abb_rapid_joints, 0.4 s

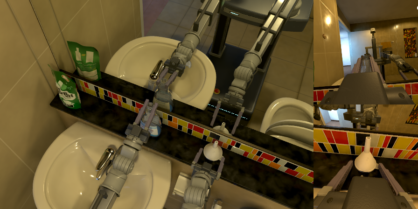R joints -7 89 136 -14 -29 16, 880 -89 970, 88 0 -47, 0 -100 0, 80. L joints 1 93 126 -3 16 3, 898 179 1148, 96 0 28, 0 -100 -1, 25. Torso joints 592. Camera 357 -97 2114, 48 23 -85, 42 -91 0
T_ROB_R: MoveAbsJ [-7.4,88.6,135.6,-13.9,-28.7,16.1], vmax, fine, tool0;
T_ROB_R: g_MoveTo 80.0;
T_ROB_L: MoveAbsJ [0.9,93.1,125.7,-3.5,16.4,3.3], vmax, fine, tool0;
T_ROB_L: g_MoveTo 25.2;
Set_torso [592.4];

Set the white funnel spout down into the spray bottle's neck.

T_ROB_R: MoveAbsJ [-7.1,101.0,147.6,-12.6,-29.3,14.6], vmax, fine, tool0;
T_ROB_L: g_MoveTo 21.5;
